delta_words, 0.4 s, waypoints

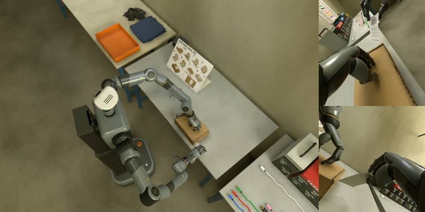R 247 1479 432, 64 63 44, 52 -78 36, 16, tips 17 30 124, 25 63 124, 6 63 124, -14 64 121. L 213 1544 627, 0 100 0, -70 0 72, 23, tips 17 -27 123, 25 -66 125, 6 -67 124, -14 -67 121. Base. Camera 2438, -3 88 47, 100 3 0

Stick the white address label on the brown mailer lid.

R right 4 up 2 near 5 tipnear 1 close 1t499501500i500500500m500500500r500500500 L left 29 down 6 near 19 tipleft 1 open 1t500500500i500499500m500499500r500500500 B500500500
